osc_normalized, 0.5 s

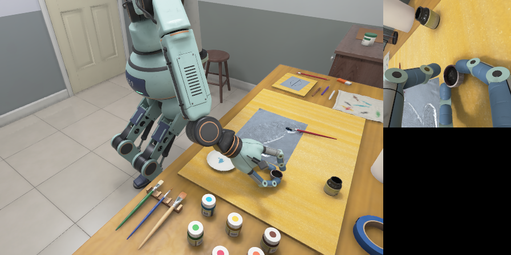R 29 681 720, -59 60 -55, 38 -39 -84, 28, tips 0 -19 145, 22 9 146, -22 10 146. Camera 534 849 1221, -57 -57 -60, -72 70 2

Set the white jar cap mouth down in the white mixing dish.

[0.070, -0.171, 0.252, -0.343, -0.388, 0.052, 0.81, 0.000, 0.000, 0.000, 0.000, 0.000, 0.000, 0.000, 0.000, 0.000]
